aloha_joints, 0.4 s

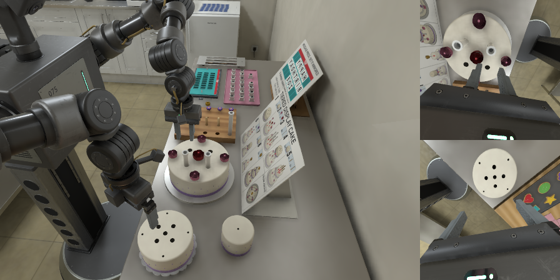R joints 131 40 -121 126 -70 23 -73, 432 -283 1044, 0 0 -100, 91 -42 0, 110. L joints 120 5 -112 105 -63 23 100, 471 43 1011, 0 0 -100, -100 0 0, 36. Torso joints 710. Base. Camera 670 -595 1579, -13 74 -66, 98 17 0
[2.091, 0.092, -1.963, 1.836, -1.106, 0.410, 1.739, 0.32, 2.289, 0.703, -2.110, 2.201, -1.223, 0.405, -1.281, 1.00, 0.710, 0.000, 0.000, 0.000]

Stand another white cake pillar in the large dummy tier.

[2.146, 0.359, -2.013, 2.061, -1.122, 0.371, 1.668, 0.32, 2.289, 0.703, -2.110, 2.201, -1.224, 0.405, -1.282, 1.00, 0.709, 0.000, 0.000, 0.001]
